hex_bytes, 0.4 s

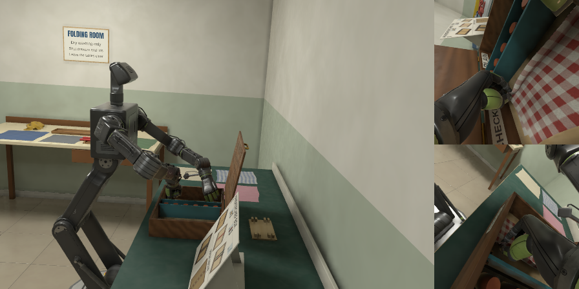R -190 740 1788, 1 100 0, 1 0 100, 0, tips 15 33 124, 17 47 124, 6 44 64, -10 42 56, -22 41 51. L 27 738 1792, 43 90 0, 1 0 100, 0, tips 17 -51 122, 24 -64 125, 6 -58 125, -10 -43 57, -22 -41 51. Base. Camera 777, 1 23 97, 100 -6 0

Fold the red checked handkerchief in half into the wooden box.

800806800800800800E387F474C8207DC9258328008038458027F88648077E884A801804802800800800C927FA8FC81E80A7D98188007A881780081385680081A836800800800
